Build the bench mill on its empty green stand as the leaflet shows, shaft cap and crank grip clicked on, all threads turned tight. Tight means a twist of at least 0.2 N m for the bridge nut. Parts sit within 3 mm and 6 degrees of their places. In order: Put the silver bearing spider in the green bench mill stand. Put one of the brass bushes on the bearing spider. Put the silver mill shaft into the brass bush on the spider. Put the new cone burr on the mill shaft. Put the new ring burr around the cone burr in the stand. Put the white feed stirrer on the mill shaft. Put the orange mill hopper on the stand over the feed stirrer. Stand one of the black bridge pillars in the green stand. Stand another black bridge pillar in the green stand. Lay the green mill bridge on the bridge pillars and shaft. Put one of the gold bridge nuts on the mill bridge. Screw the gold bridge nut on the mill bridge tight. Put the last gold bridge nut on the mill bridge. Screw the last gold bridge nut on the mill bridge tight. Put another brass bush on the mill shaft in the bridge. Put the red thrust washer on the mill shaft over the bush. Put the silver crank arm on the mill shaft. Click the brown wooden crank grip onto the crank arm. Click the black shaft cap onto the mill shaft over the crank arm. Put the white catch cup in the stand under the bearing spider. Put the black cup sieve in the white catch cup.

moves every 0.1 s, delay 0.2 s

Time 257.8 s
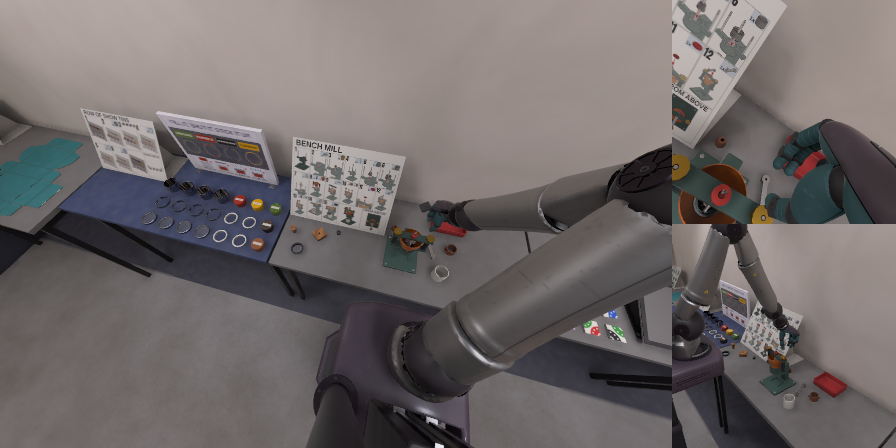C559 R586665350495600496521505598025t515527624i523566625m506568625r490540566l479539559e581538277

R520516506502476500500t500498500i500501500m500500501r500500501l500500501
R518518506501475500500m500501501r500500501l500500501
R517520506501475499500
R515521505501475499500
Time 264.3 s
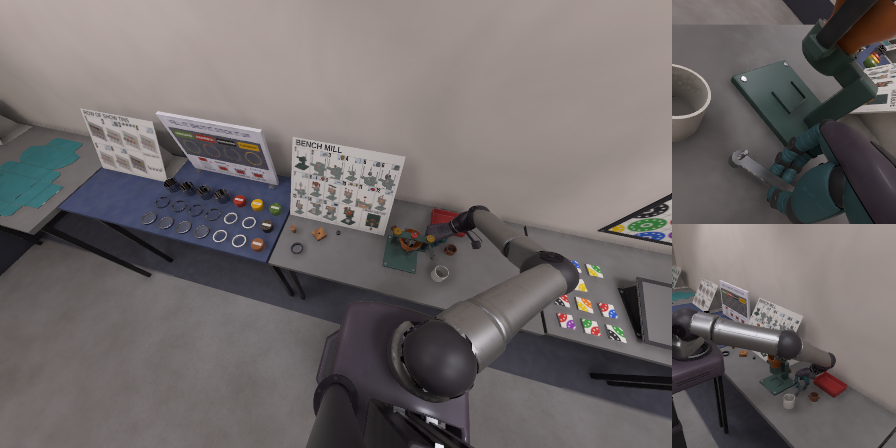C559 R606725358500600500400500493009t515533624i524557625m506557626r490540558l479540553e623624291

R499453499500501500500r499501499l500501499
R498443498
R496437497500501500500
R493435495500501500500r500502499e505457483
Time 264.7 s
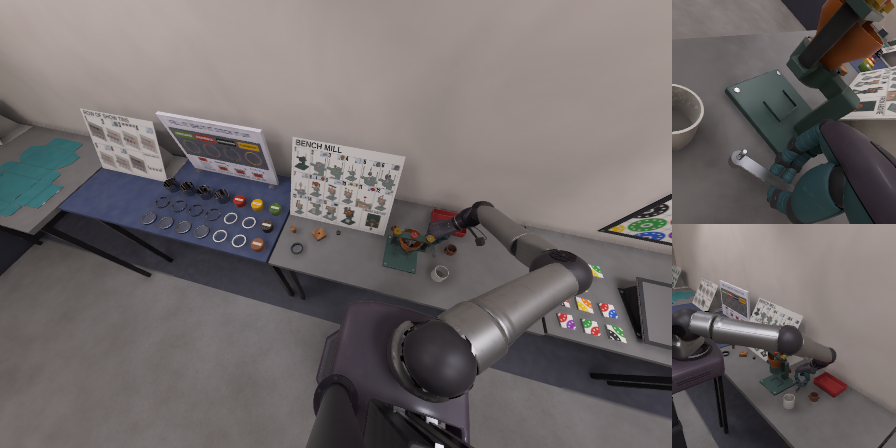C559 R605716358500600500400500493009t515533624i524558625m506557625r490541557l478541551e625618289

R491434493500502500500e504458481
R487435491
R483437489500502500500
R477440485500503500500
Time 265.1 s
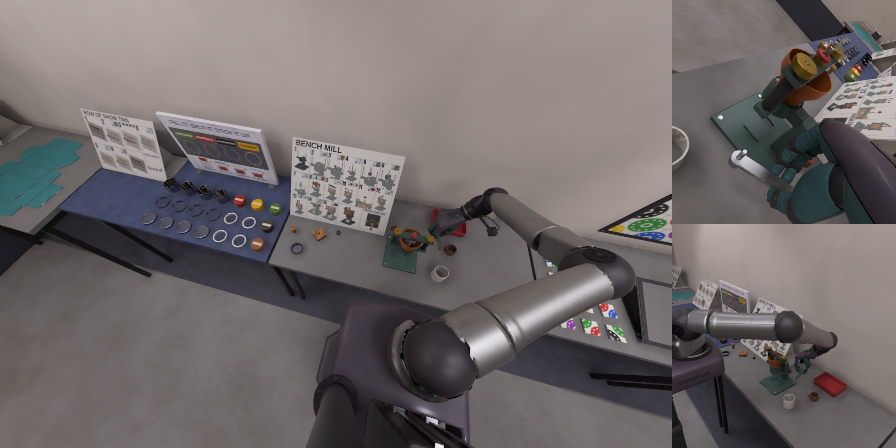C559 R604696357500600500400500495009t515533624i524558625m506557625r490543556l478542551e626604284

R470444482500503501500
R463452477499504501500
R456460473499505501500
R450471470499507501500
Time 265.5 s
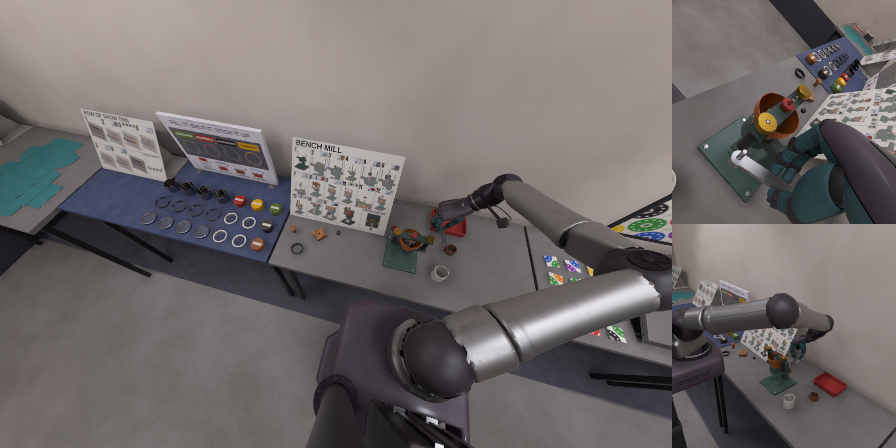C559 R597676353500600501400500498009t515533624i524558625m506557625r490543556l478542551e626589276

R447480469500508501500e493471474
R449490471500511501500e493477478
R456498475500512501500e494482481
R468504482500512501500e496488487
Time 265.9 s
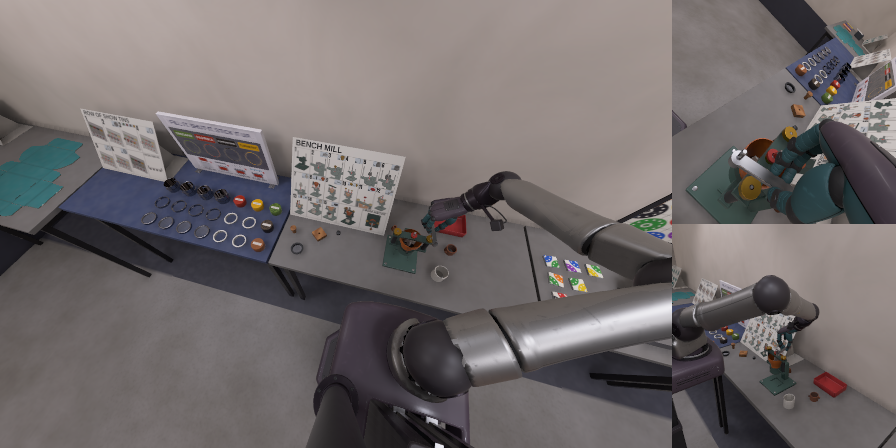C559 R582665344500600500400500505009t515533624i524558625m506557625r490543556l478542551e624577267

R481506489500511501500e498494491
R491505494
hold
hold
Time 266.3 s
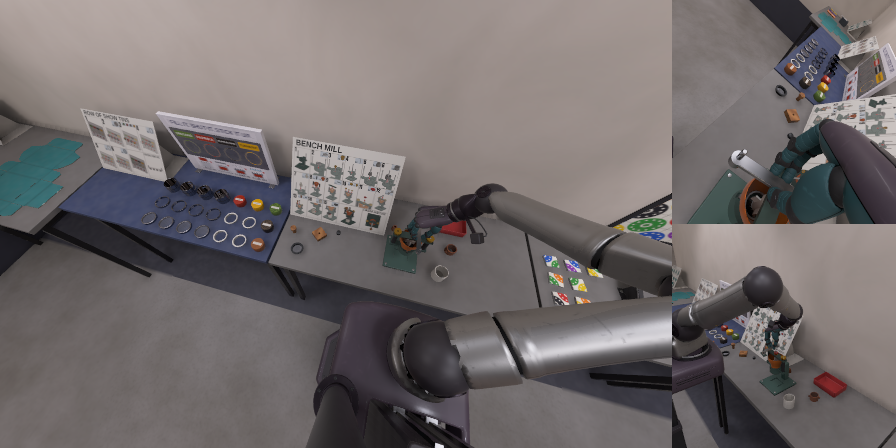C559 R570666337499600500402499519009t515533624i524558625m506557625r490543556l478542551e622571262

hold
R499500500498500501500
R499502500497500501500
R499503500497500501500
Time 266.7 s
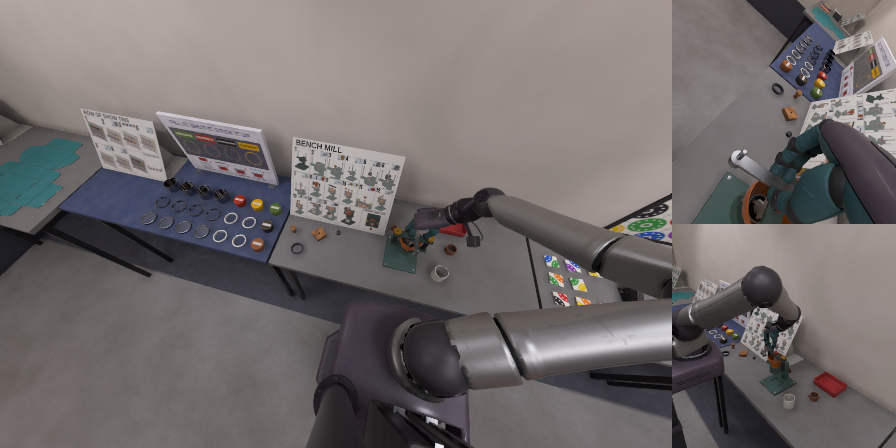C559 R570666337499600500402499521009t515533624i524558625m506557625r490543556l478542551e622572262

R499504499
R499505499
R499505499
R499504499
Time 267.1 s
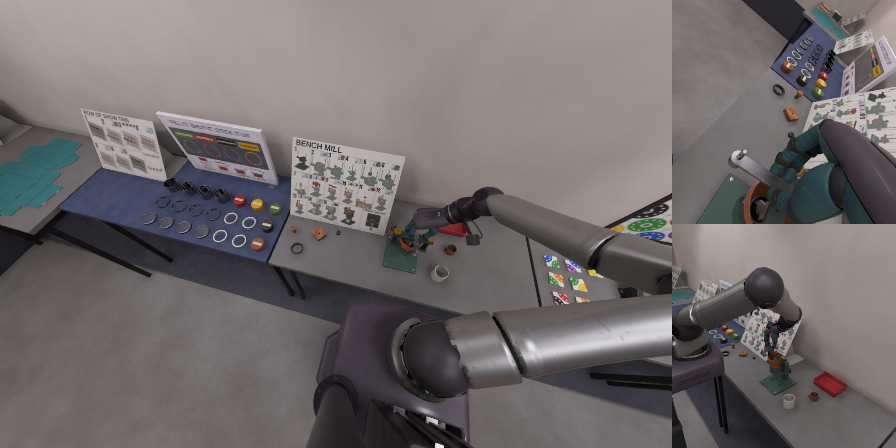C559 R570667337498600497402498521009t515533624i524558625m506557625r490543556l478542551e622572264

R499502499
hold
hold
hold
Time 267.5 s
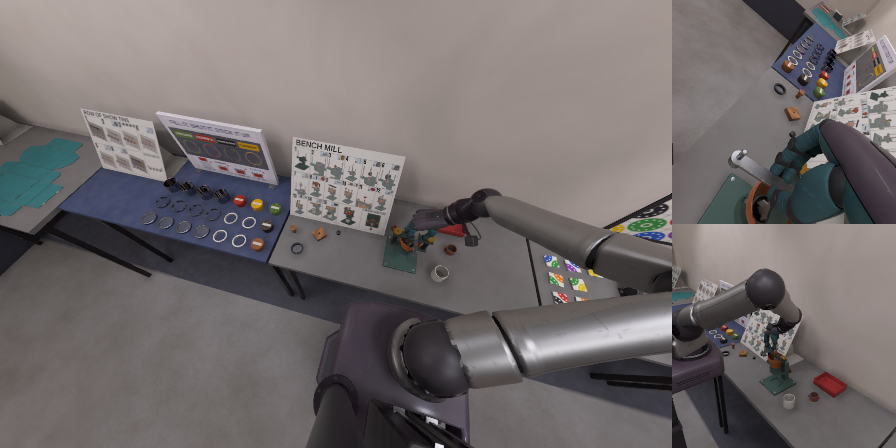C559 R570669337498600497402498521009t515533624i524558625m506557625r490543556l478542551e623573264

R500503500
R500508500
R499511500
R499510499
R499506499
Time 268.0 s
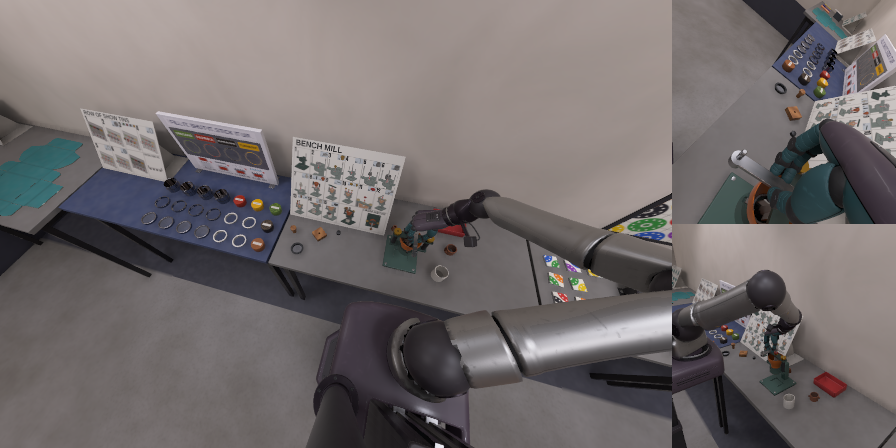C559 R570671337498600497402498521009t515533624i524558625m506557625r490543556l478542551e623575265

hold
R500501499
R500500499
hold
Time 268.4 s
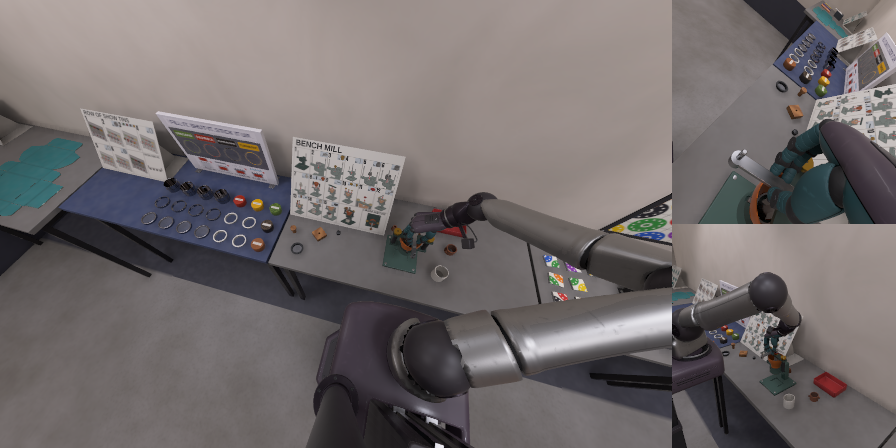C559 R569673337498600497402498521009t515533624i524558625m506557625r490543556l478542551e623576266

hold
R499499499500502500500
R498499499500503500500
hold
R499499499500502500500
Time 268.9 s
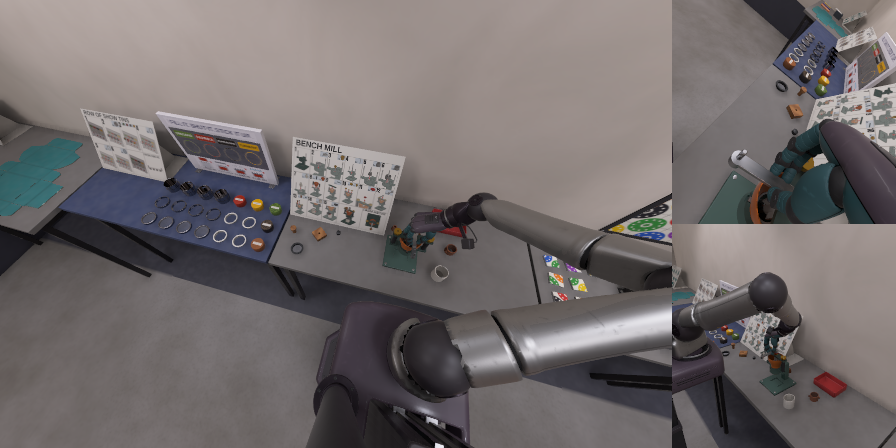C559 R570673337498600497402498522009t515533624i524558625m506557625r490543556l478542551e623576266

hold
hold
Rt501510497i499495498m499494498
Rt500504499i500498499m500498499
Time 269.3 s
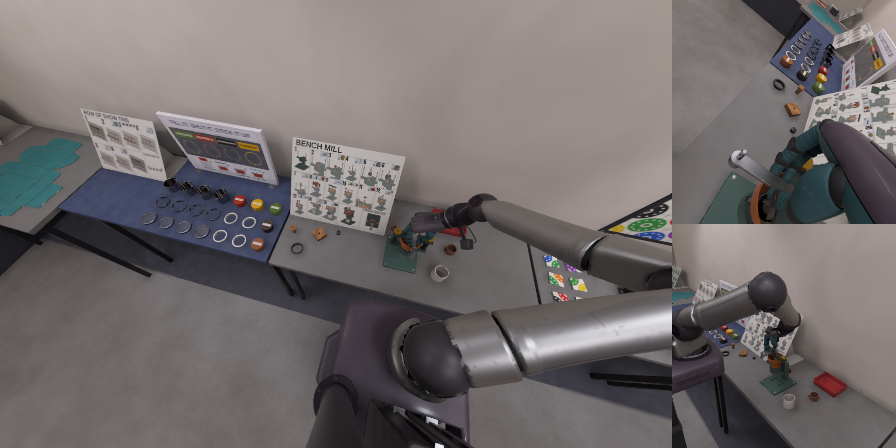C559 R569673337497600497403498524009t515533624i524558625m506557625r490543556l478542551e623575265

Rt500499500i500501500m500501500
Rt500497500i500503500m500503500
Rt500496500i500505500m500505500
hold
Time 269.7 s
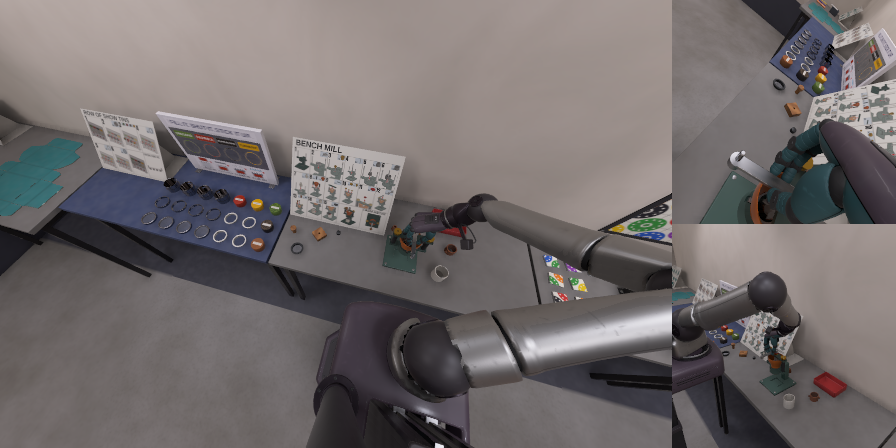C559 R569673337497600497403498524012t515531625i524559625m506558625r490543556l478542551e623575265

Rt500499500i500504500m500504500r500498502l500499502
Ri500502500r500499504l500499503
R499499499t500501500r500497504l501498506
R499493499r500499506l500500504
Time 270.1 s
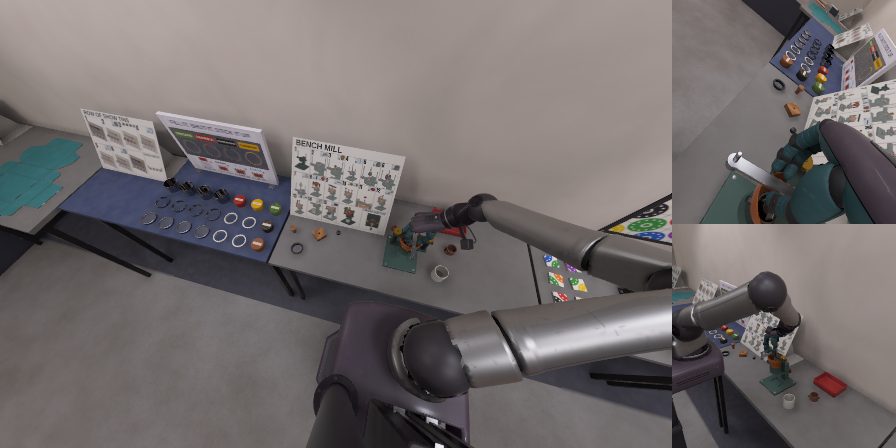C559 R569673337497600497403498524021t515529625i524564625m506564625r490542558l478541552e623575265

R499486499r500499503l500500502
R499480499r500500502l500500502
R499478499r500500502
R499484499
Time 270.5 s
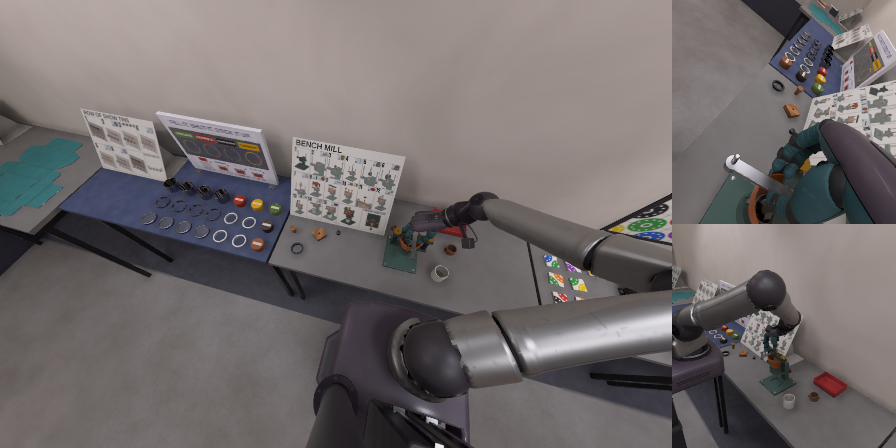C559 R569670337497600497403498524020t515529625i524564625m506564625r490540562l478540556e623574265

Rr500500502l501500501
Rr500500502l501500501
hold
R500499499l500499501
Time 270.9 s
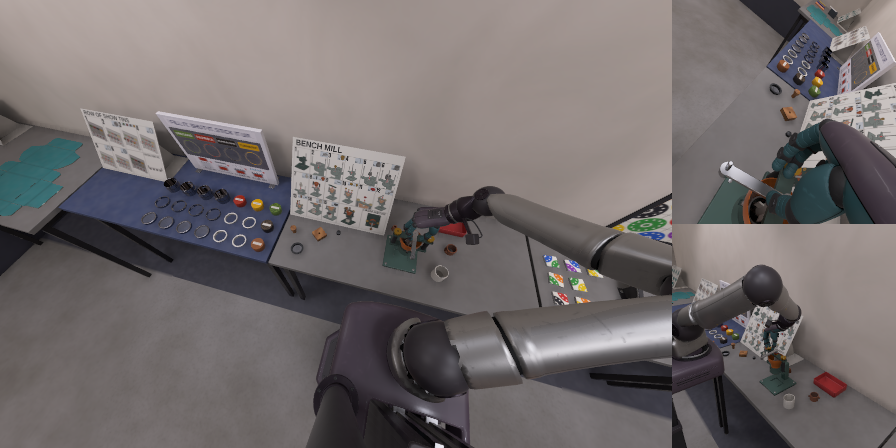C559 R569665337497600497403498524020t515529625i524564625m506564625r490540566l479540559e622571263

hold
R494499501t500492500i500508500m500508500
R484498504
R470500509
R455503515
R445507518
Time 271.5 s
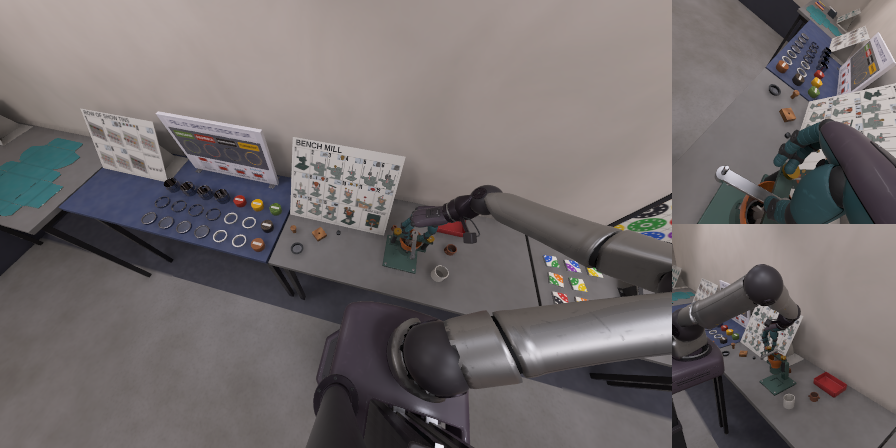C559 R565665339497600497403498524035t515522625i524572625m506572625r490540566l478539559e621570266

R438510520
R436513521
R435514521501500499500
R435515521
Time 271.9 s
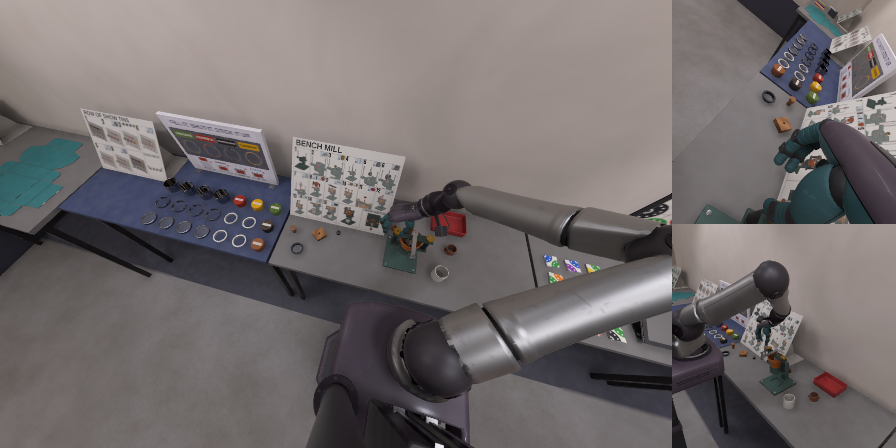C559 R549668345498600496403499524036t515521625i524572625m506572625r490540566l478539559e617570277

R436515521
R436516521
R437518521
R437519520
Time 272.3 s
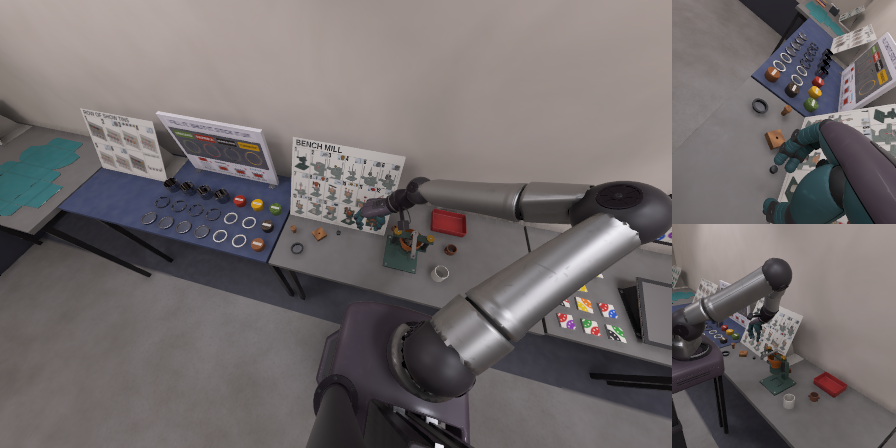C559 R529673352499600497403500524036t515521625i524572625m506572625r490540566l478539559e607570295

R437519520502500500500
R437520520
R438521520
R438522520
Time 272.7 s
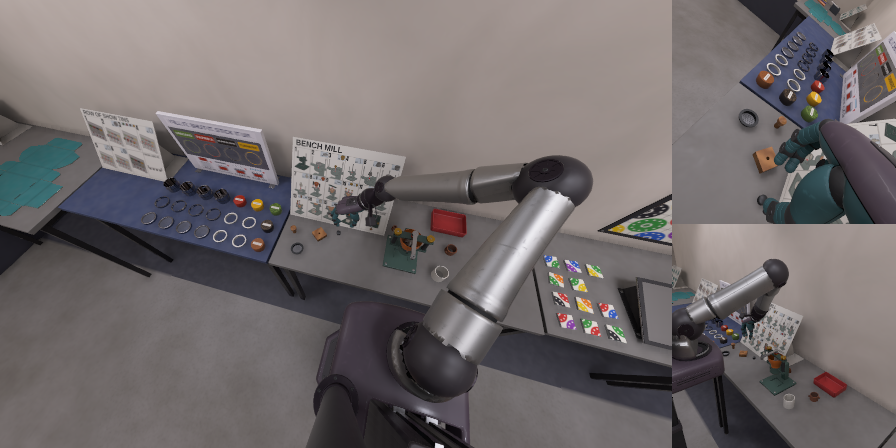C559 R508679359499600497403499524036t515521625i524572625m506572625r490540566l478539559e593573312

R439523520
R439524520501500500500
R440526520
R441528519
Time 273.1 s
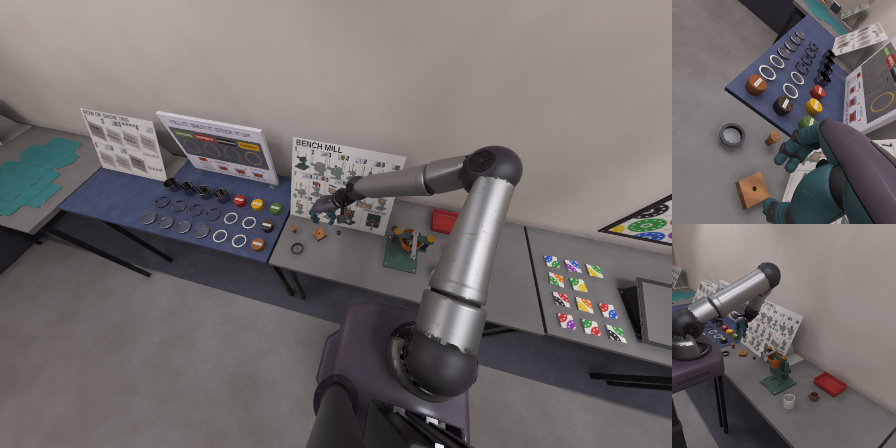C559 R487687366499600498403499524036t515521625i524572625m506572625r490540566l478539559e576579325

R443531519502500500500
R446534518
R449537517502500499500
R459537513
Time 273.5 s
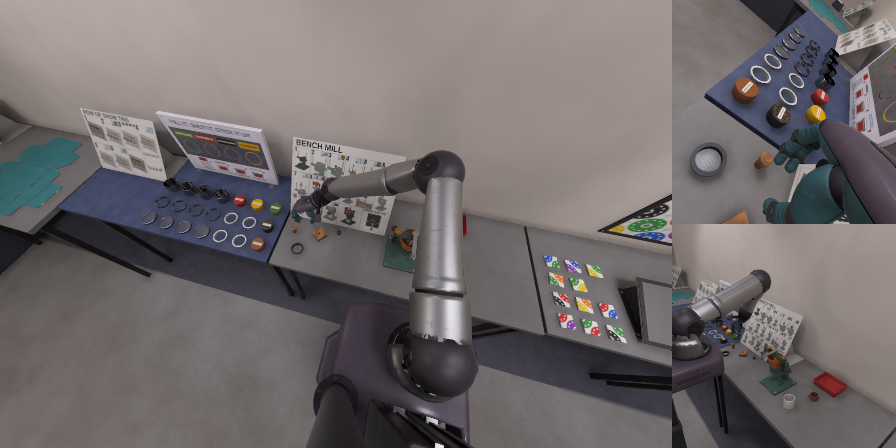C559 R468697373499600498403500524036t515521625i524572625m506572625r490540566l478539559e557589333

R471534509
R484525504
R494514501
R498505500
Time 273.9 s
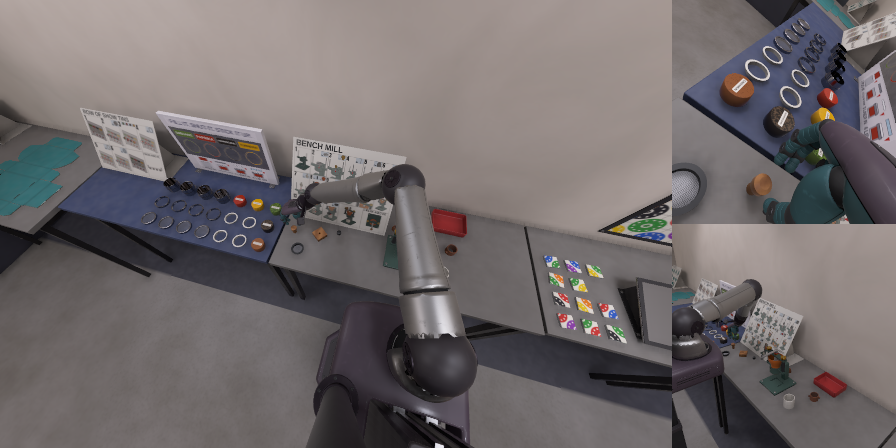C559 R455709377500600499403501523036t515521625i524572625m506572625r490540566l478539559e542601336

R500501499
hold
hold
hold
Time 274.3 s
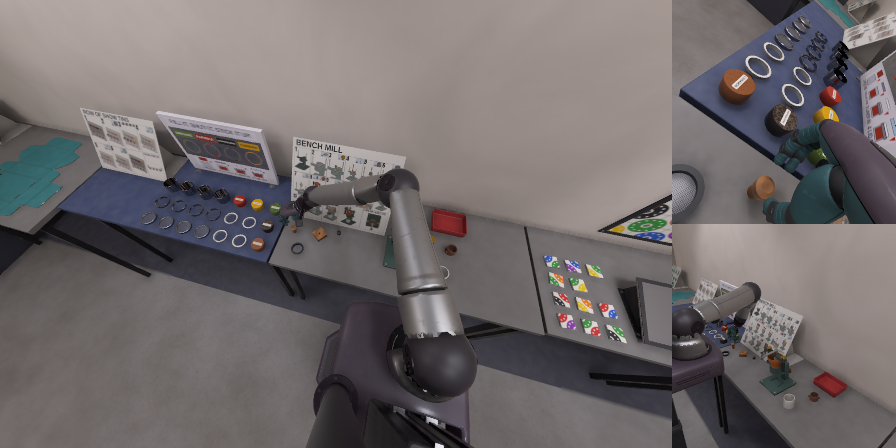C559 R454711378500600499403500524036t515521625i524572625m506572625r490540566l478539559e540605337

R501499499
R502499499
R502498499
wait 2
R501499499
hold
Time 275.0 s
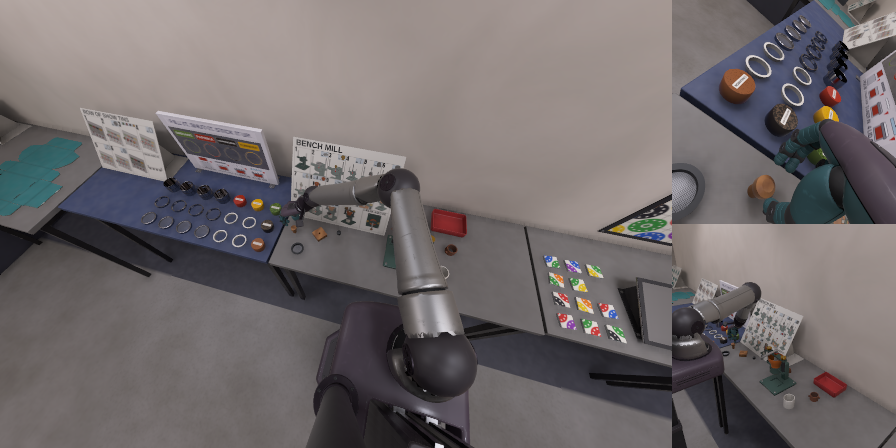C559 R454711378500600500403500524036t515521625i524572625m506572625r490540566l478539559e540605337

hold
R500507498501501500500
R500516497
R499523497
R500523498
R500516499
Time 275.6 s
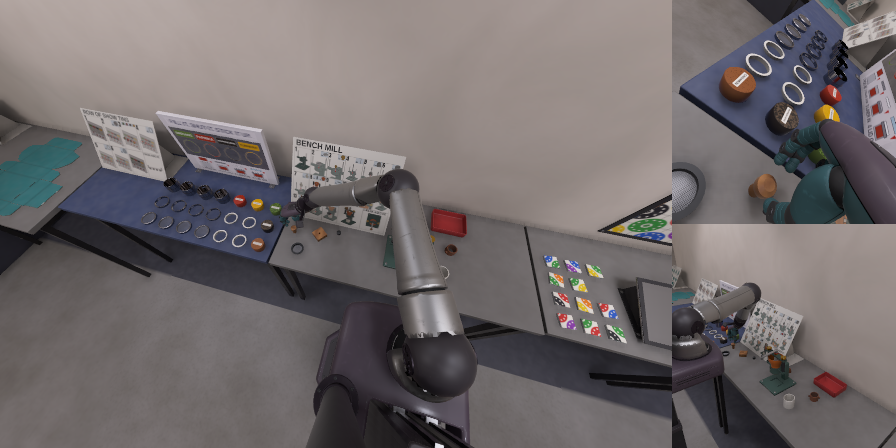C559 R454714378500600500403500524036t515521625i524572625m506572625r490540566l478539559e539608337

hold
hold
Rt500506500i500495500m500495500
hold
